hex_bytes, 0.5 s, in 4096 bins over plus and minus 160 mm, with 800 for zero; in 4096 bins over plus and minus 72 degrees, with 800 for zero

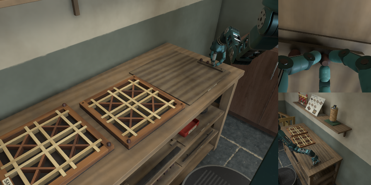R 493 703 1254, 0 100 0, 42 0 -91, 17, tips 0 -16 152, 15 9 152, -15 9 152. Base. Camera 745, 0 60 80, 100 0 0

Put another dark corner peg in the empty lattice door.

8047FC6A1800800800FFF8008C378D72177B7618DD77C761800800800
